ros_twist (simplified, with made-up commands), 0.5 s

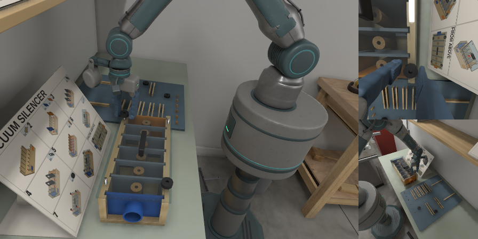R 580 154 128, 0 0 -100, 99 -12 0, 38. Base. Camera 353 820 621, 2 -81 -58, -98 -12 14

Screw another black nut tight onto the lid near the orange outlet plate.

twist: {linear: {x: -0.018, y: 0.031, z: 0.000}, angular: {x: -0.01, y: 0.01, z: 2.20}}
gripper: {position: 0.038}
cmd_vel: {linear: {x: 0.000, y: 0.000}, angular: {z: 0.000}}
